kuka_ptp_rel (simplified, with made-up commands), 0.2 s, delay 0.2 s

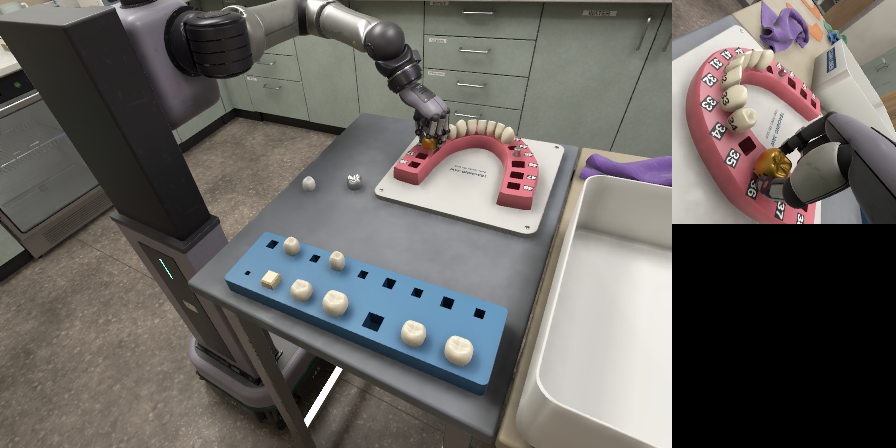R joints 85 -11 -86 130 109 -53 -20, 218 -502 57, -2 -1 -100, -23 -97 1, 15, tips 13 19 104, 13 56 106, 6 38 52, -9 36 47. Torso joints 776. Base. Camera -428 -746 477, 58 46 -67, 52 -84 -13

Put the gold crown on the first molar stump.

PTP_REL {A1 0.29, A2 0.01, A3 -0.34, A4 0.00, A5 -0.52, A6 -0.12, A7 0.07}
GRIP(15.7)
SET_thumb({thumb_x -1.0, thumb_y -14.0, thumb_z 2.6})
SET_index({index_x -2.1, index_y 13.4, index_z 3.2})
